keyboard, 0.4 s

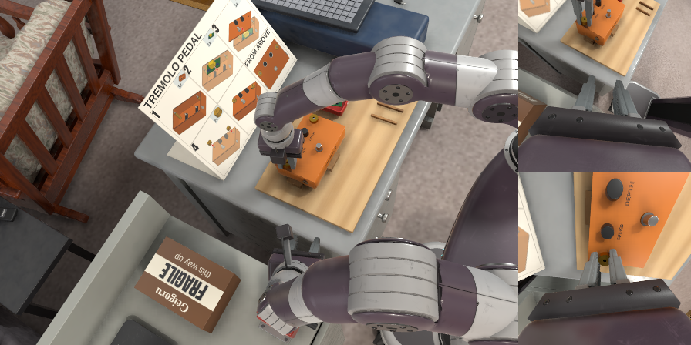R -128 995 512, 0 100 0, 98 0 -19, 20. L -85 905 275, 11 73 67, 99 0 -17, 34. Base. Camera 1827, -18 88 44, 98 19 0

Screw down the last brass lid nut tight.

R> e51 x20
